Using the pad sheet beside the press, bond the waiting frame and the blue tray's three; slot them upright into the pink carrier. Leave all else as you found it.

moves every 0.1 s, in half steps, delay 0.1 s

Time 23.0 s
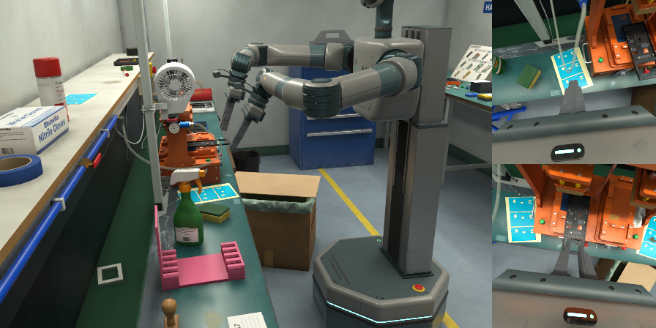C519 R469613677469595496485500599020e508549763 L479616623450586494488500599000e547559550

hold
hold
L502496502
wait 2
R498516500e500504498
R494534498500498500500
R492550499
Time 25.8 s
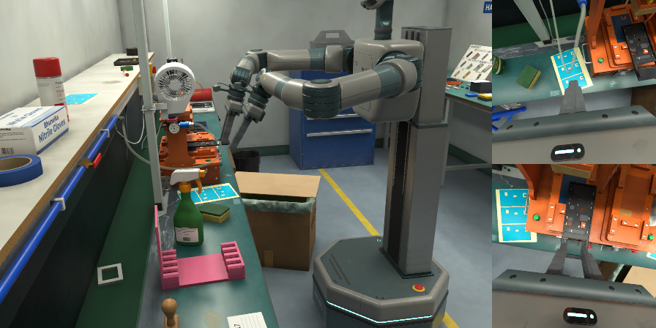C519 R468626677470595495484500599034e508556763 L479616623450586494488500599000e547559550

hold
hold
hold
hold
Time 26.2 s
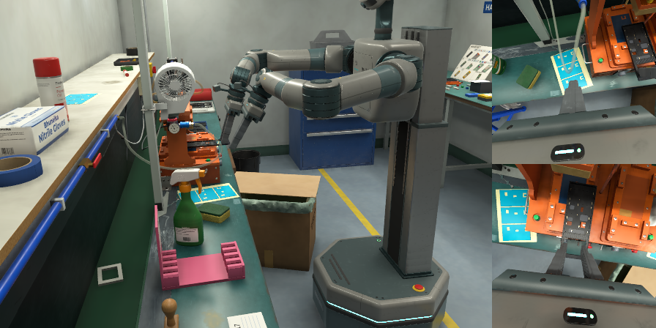C519 R468626677470595495484500599034e508556763 L479616623450586494488500599000e547559550

hold
hold
hold
hold
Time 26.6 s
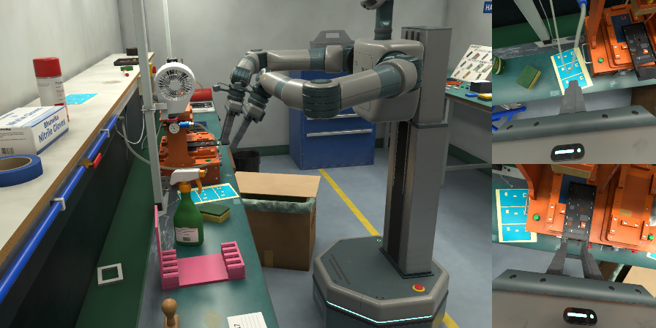C519 R468626677470595495484500599034e508556763 L479616623450586494488500599000e547559550

hold
hold
hold
hold
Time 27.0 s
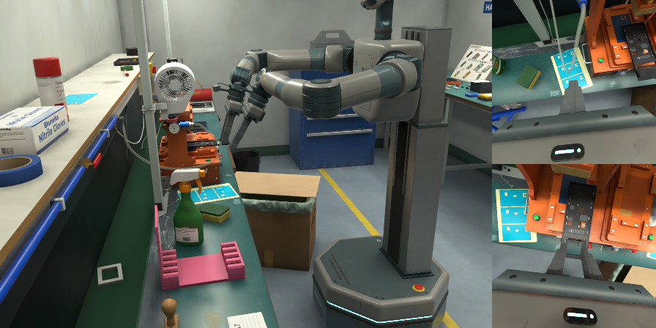C519 R468626677470595495484500599034e508556763 L479616623450586494488500599000e547559550

hold
hold
hold
hold
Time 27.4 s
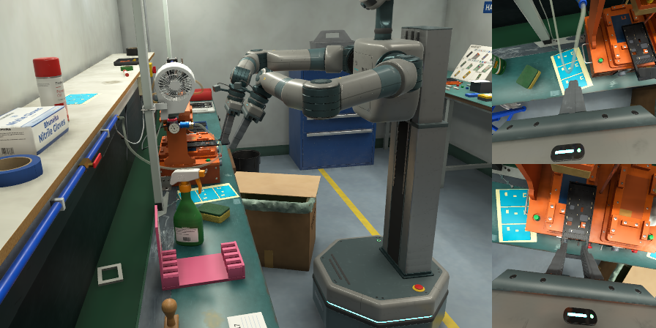C519 R468626677470595495484500599034e508556763 L479616623450586494488500599000e547559550

hold
hold
hold
hold
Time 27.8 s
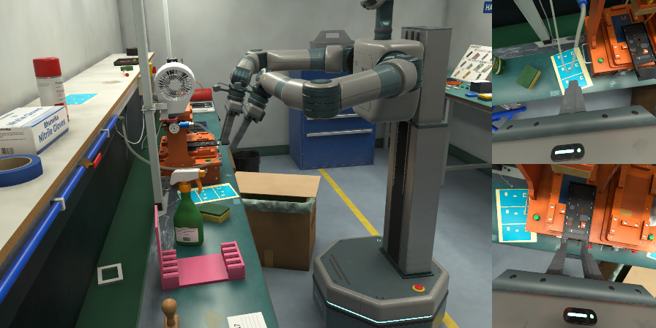C519 R468626677470595495484500599034e508556763 L479616623450586494488500599000e547559550

hold
hold
hold
hold
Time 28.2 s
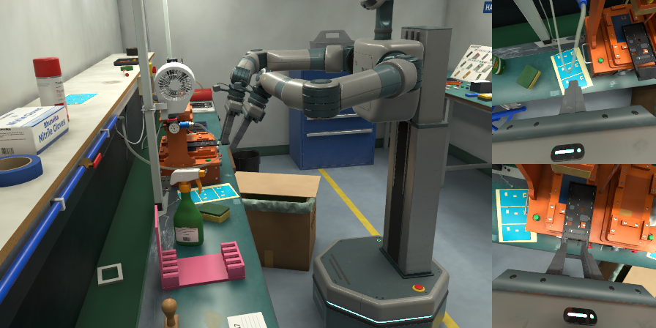C519 R468626677470595495484500599034e508556763 L479616623450586494488500599000e547559550

hold
hold
hold
hold
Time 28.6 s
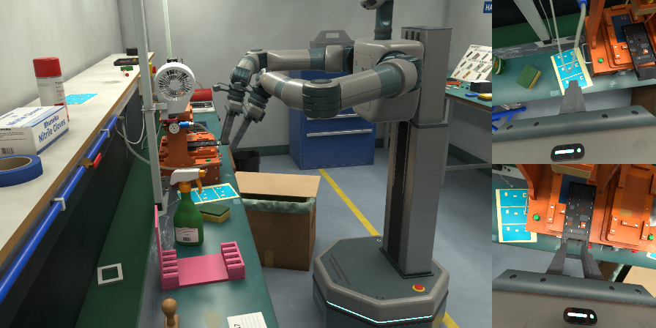C519 R468626677470595495484500599034e508556763 L479616623450586494488500599000e547559550

hold
hold
hold
hold
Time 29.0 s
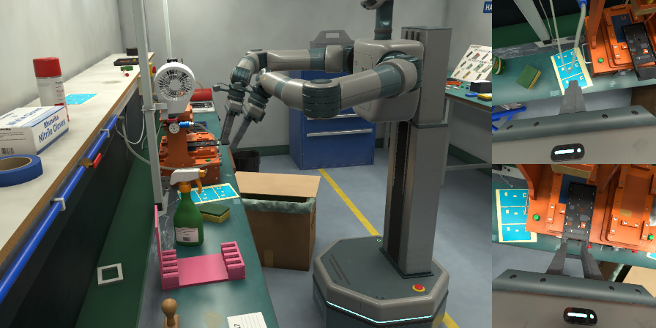C519 R468626677470595495484500599034e508556763 L479616623450586494488500599000e547559550

hold
hold
hold
hold
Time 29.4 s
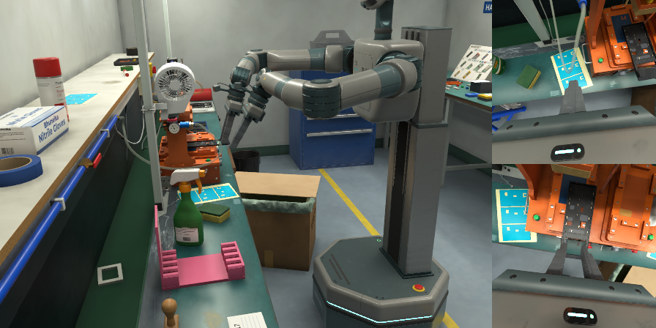C519 R468626677470595495484500599034e508556763 L479616623450586494488500599000e547559550

hold
hold
hold
hold
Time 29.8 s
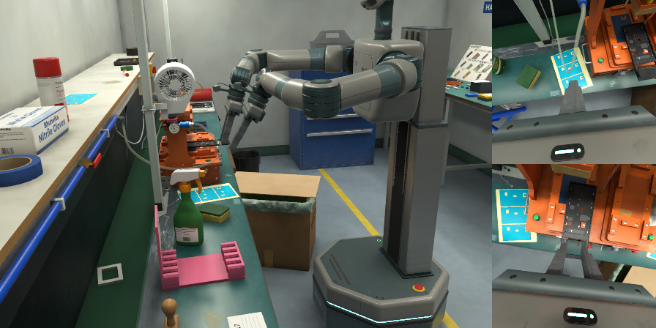C519 R468626677470595495484500599034e508556763 L479616623450586494488500599000e547559550

R500496502
R500486500
R498474496
R487472483500502500500
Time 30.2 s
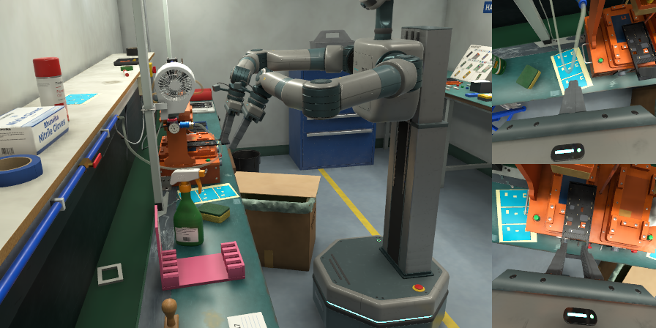C519 R468625677470595495484500599034e508556763 L479616623450586494488500599000e547559550

R476478468500504500500
R469488458
R469494456500504500500
R478496469
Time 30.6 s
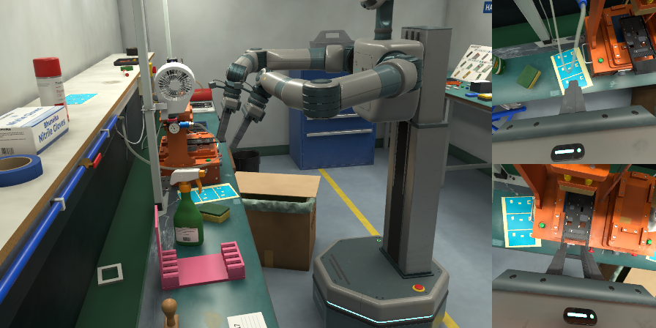C519 R464622672470595495486500599034e507555759 L479616623450586494487500599000e547559550

hold
hold
hold
hold
hold
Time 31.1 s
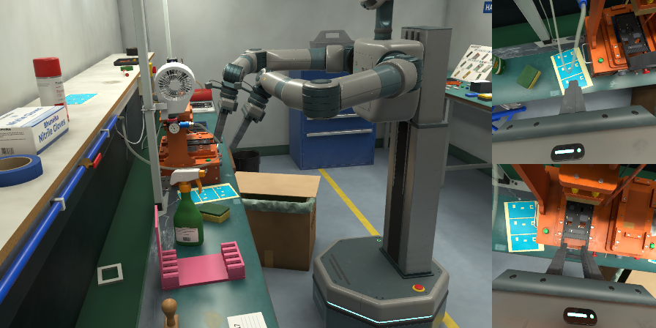C519 R462622669470595496487500599034e506555754 L479616623450586494488500599000e547559550

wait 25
R500498500
R488500499
R474504498
R462506497
R456508497498500500500
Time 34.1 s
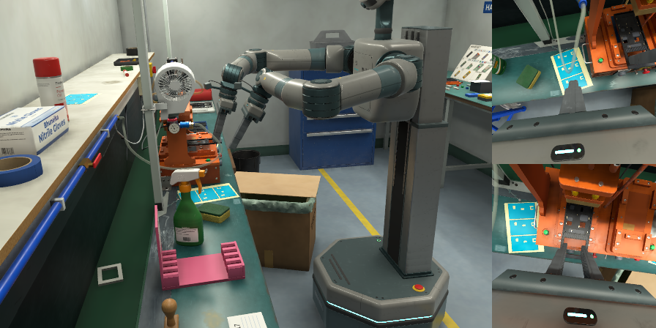C519 R460622669470595496487500599034e506555753 L479616623450586494488500599000e547559550

R460508497
R466510496498498502500
R478514497
R488516499
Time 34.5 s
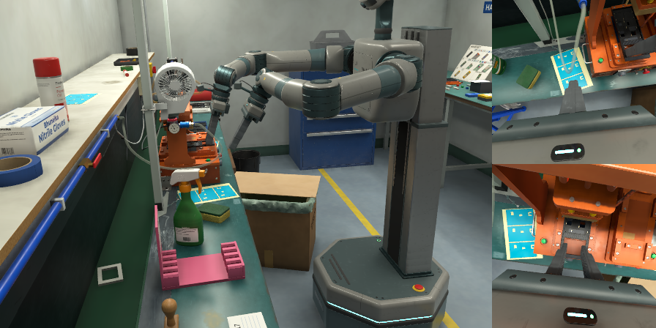C519 R453624668470595495486501599034e506557751 L479616623450586494488500599000e547559550

R496516500
R500514502
R502510502
hold
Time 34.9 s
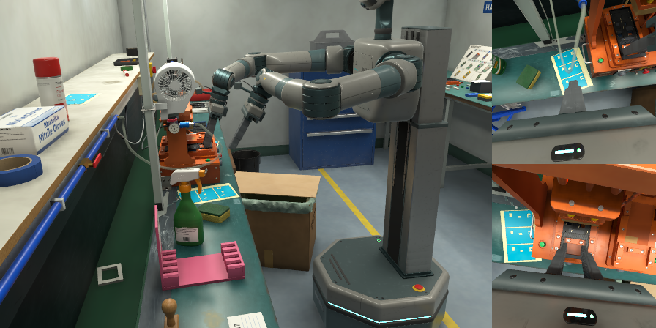C519 R452627668470595495486501599034e506558750 L479616623450586494488500599000e547559550

hold
R502500502500500500490
R502500502500500500490
R502500500500500500490
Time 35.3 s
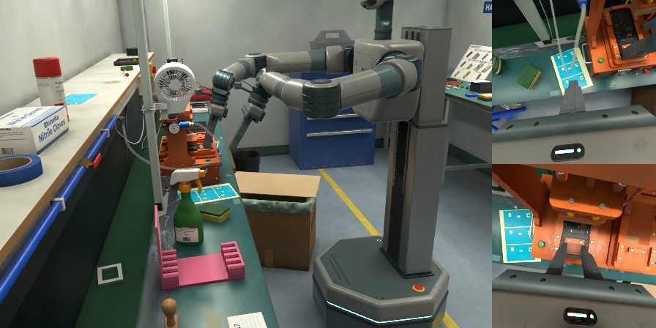C519 R452628668469595495486501599033e506559750 L479616623450586494488500599000e547559550

R502500500500500500495
hold
hold
hold
hold
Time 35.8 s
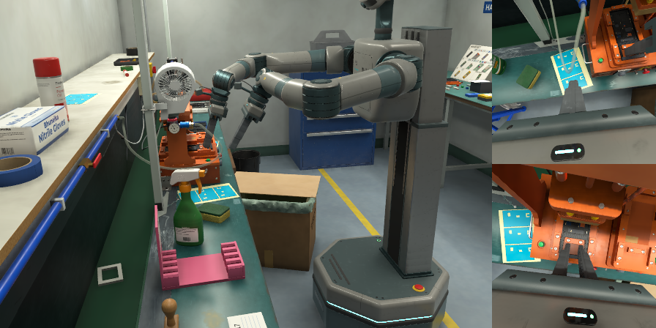C519 R452628668469595495486500599020e506559750 L479616623450586494488500599000e547559550

R502498500
R502488500
R502476500
R502460500
R502452502e498472498
R502452502
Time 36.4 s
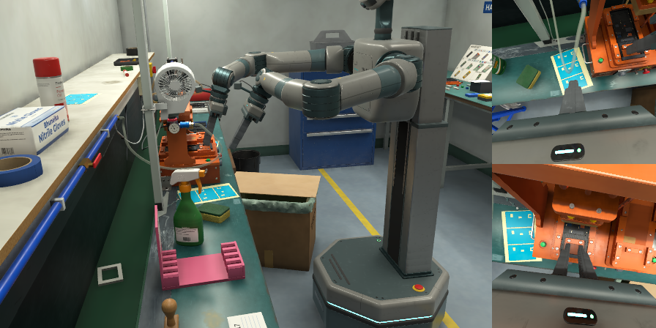C519 R452624668470595495486501599020e506558750 L479616623450586494488500599000e547559550

R502458502
R502472502
hold
R502492502
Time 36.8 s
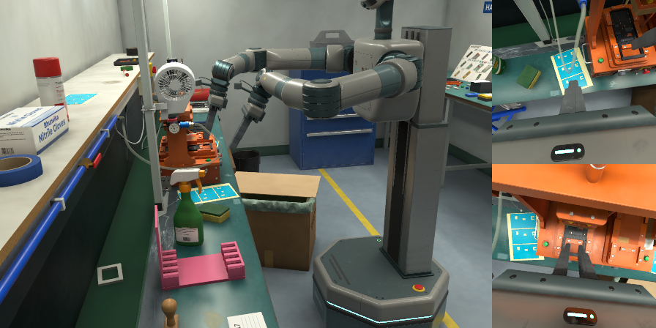C519 R452618668470595495486501599020e506553750 L479616623450586494488500599000e547559550

hold
hold
hold
R499498522500500502500
R495498548498500504495
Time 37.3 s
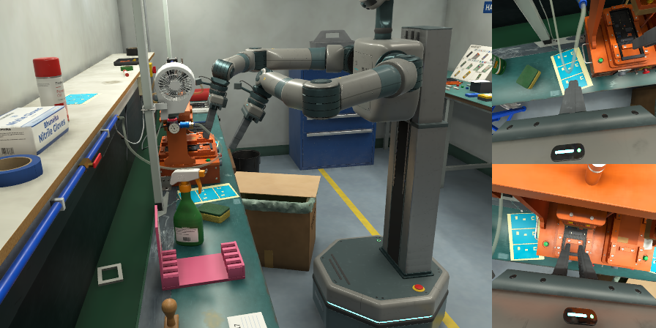C519 R452618668470595495486501599020e506553750 L479616623450586494488500599000e547559550

R492496585499502508500
R490496613499502510493e519504605 L500498504
R489496633499502512500e528502624 L491500513
R488496645499500514497e537504634 L478502526
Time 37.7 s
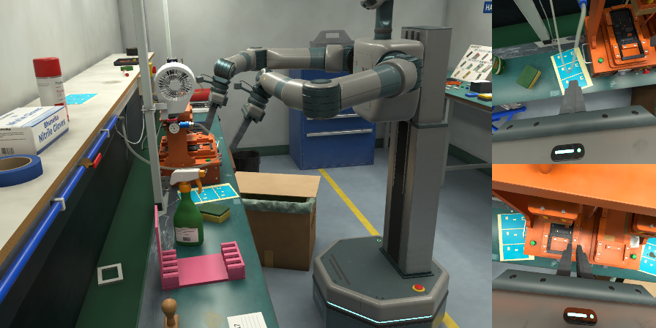C519 R450618681465594495487501599011e507553761 L479616624450586494488500599000e547559550

R486496649499500514500e545504635 L457508543
R484496651499500514500e551508631 L438512558
R486496651499502514500e557506624 L423516571498500500500
R486498649499502514494 L415518578
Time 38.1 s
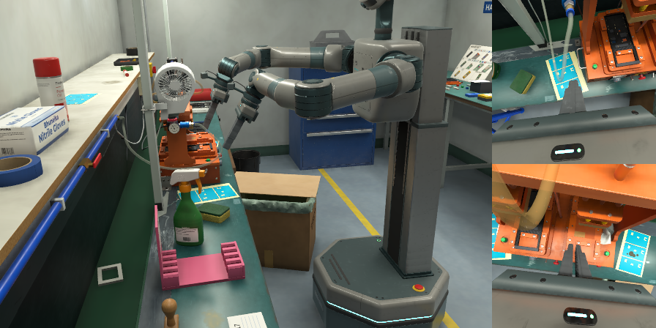C519 R448617704458590494486501599006e514554782 L472618630450587494487500599000e542560556

R485506639499502514500 L415520580
R486518623499500512500 L421522574
R486538587 L442530554
R487554551 L462540533
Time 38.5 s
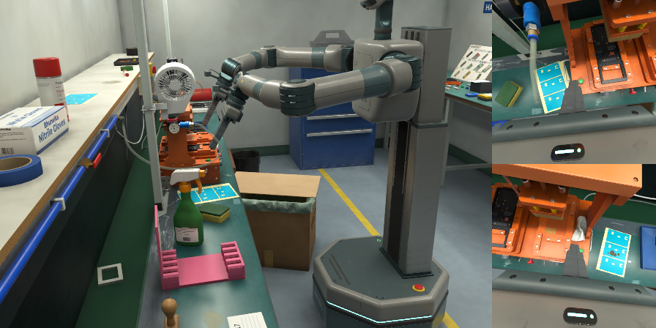C519 R445619726451587493487501599000e524556800 L458622643451587493487501599000e533562571

R487560521e504530504 L483546515
R490558505e495524492 L494544502
R494546500500502502500 L500536500
R500538500 L502532500e500518504
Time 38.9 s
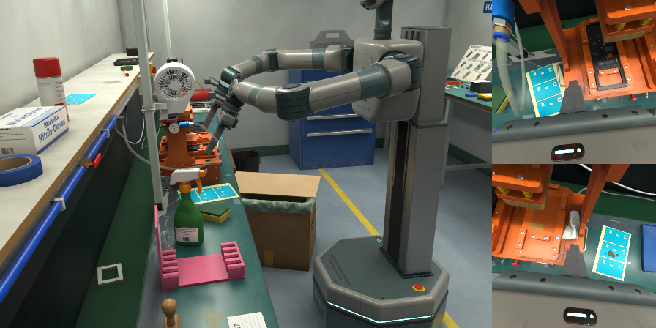C519 R443629731451587493487500599000e527560804 L455629646451587493487501599000e531566576

R500528498 L502526500
R502522498 L502522500
R502516498 L502516498
hold
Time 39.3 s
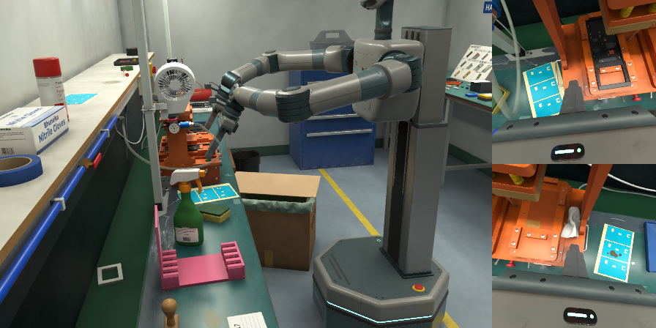C519 R443633731450586493488501599000e527562804 L455632646450586493488501599000e531569577

hold
hold
hold
hold
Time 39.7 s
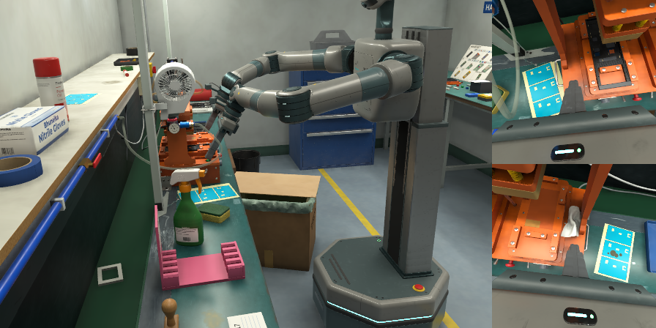C519 R443633731449586493488500599000e526563803 L455633646450586493488501599000e531569577

hold
hold
hold
hold
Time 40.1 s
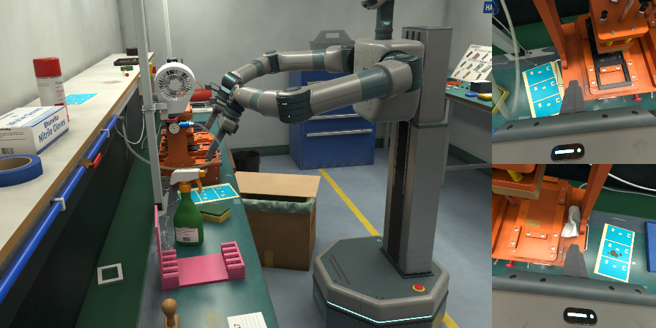C519 R443633731449586493488500599000e526563803 L455633646450586493488501599000e531569577

hold
hold
hold
hold
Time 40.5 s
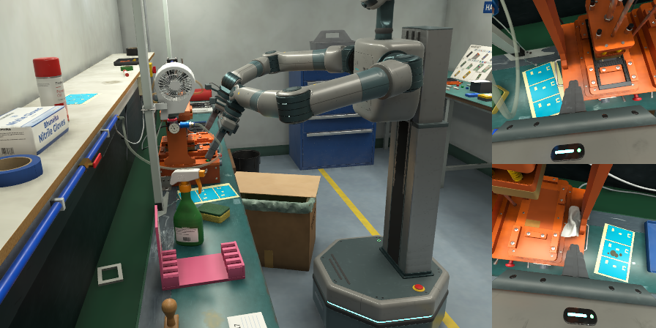C519 R443633731449586493488500599000e526563803 L455633646450586493488501599000e531569577

hold
hold
hold
hold
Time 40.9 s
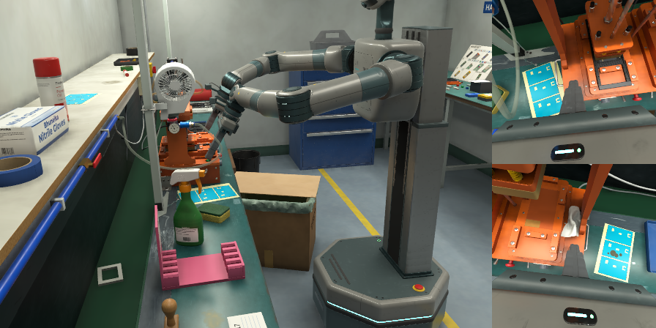C519 R443633731449586493488500599000e526563803 L455633646450586493488501599000e531569577

R500504498 L502506498
R500490498 L504494498
R500470498 L508476497
R502450498 L512458499
